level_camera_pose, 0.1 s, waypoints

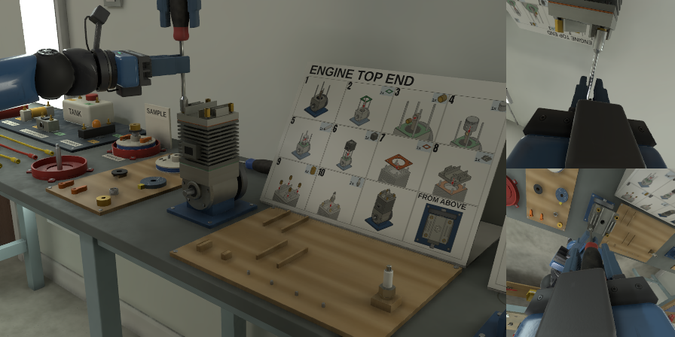R -127 64 1011, 0 100 1, 99 0 -17, 41. L -130 139 1009, 85 0 52, -52 -1 85, 16. Base. Camera 415, 0 31 95, 100 0 0
R468516503500600501599500483041 L467535502585500552448499585016 B500500500

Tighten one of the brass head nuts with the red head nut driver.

R468516503500600500598500482001
